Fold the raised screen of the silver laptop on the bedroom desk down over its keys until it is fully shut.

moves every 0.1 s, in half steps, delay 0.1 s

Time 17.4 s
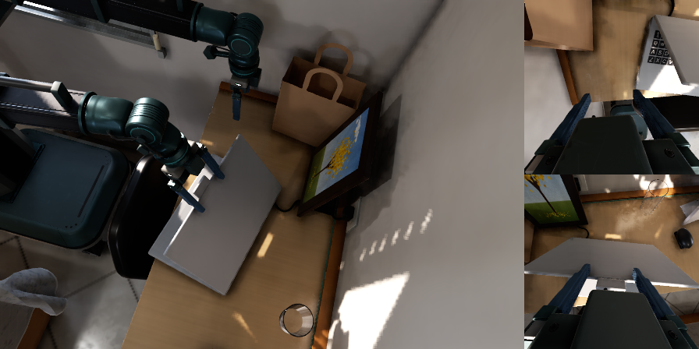C567 R490696320542588479454501411080e438640337 L505703386499600500474500403080e481640393

R497546499e505544497 L498546501e500544500
R497556499e512546497 L498554501e502546499
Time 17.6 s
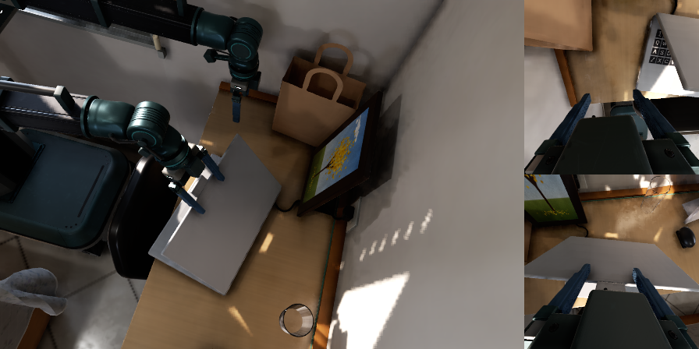C567 R490700319542588479454501411080e438644337 L505707386499600500474500403080e481644394

R500554500e510546498 L498554501e502546499
R498552501e506544499 L500554500e502544499
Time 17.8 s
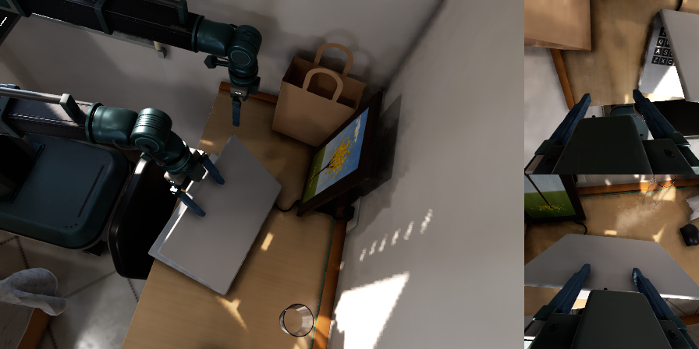C567 R490705319541589479454501411080e438649336 L505712386499600500474500403080e481649394

R498552501e504544500 L499556498e502544499
R498552501e504546498 L497554499e500546500
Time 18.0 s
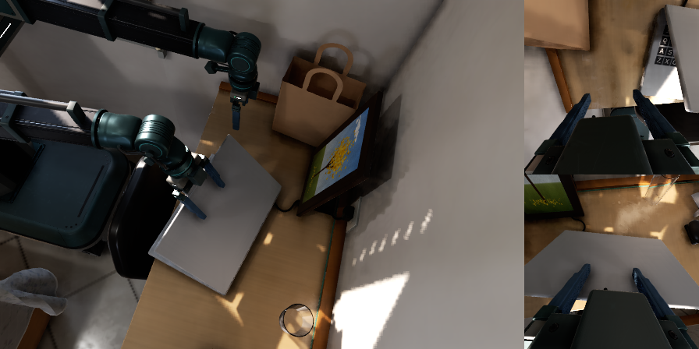C567 R490710319541589479454500411080e438654336 L505717386499600500474500403080e481654394

R499552498498500496500e504546498 L497556499e500546500
R498552501e504544498 L498556501e500544500
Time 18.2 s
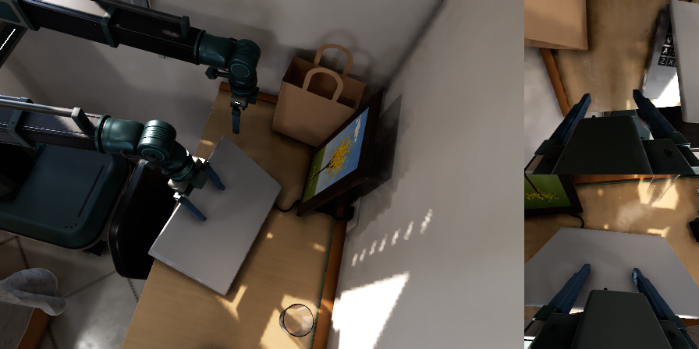C567 R490715319541589479454500411080e439659336 L505722386499600500474500403080e481659393

R498552501e504546498 L498556501e500546500
R498548501e502544499 L498554501e500544500
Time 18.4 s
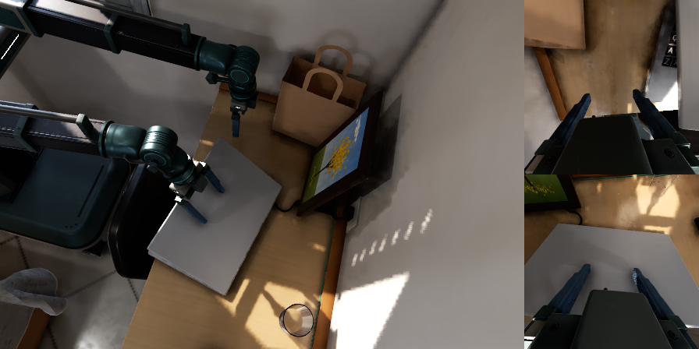C567 R490719319540589479454500411080e439664336 L505726386499600500474500403080e481664393

R499550498e502546499 L498554501e502546499
R499548498e502544499 L500552500e502544499
